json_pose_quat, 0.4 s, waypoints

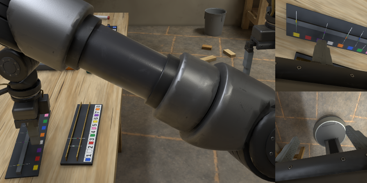R 455 45 1004, 0 0 -100, 0 -100 0, 110. L 386 641 898, 0 0 -100, 100 3 0, 0. Camera -256 476 1397, 85 -11 -51, -12 -99 0
{"right": {"position": [0.455, 0.045, 1.004], "rotation": [0.001, 1.000, -0.001, 0.000], "gripper": 0.110}, "left": {"position": [0.386, 0.641, 0.898], "rotation": [0.000, -0.696, -0.718, 0.001], "gripper": 0.000}}

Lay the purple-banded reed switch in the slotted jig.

{"left": {"position": [0.484, 0.540, 0.914], "rotation": [-0.011, -0.728, -0.685, 0.012]}}
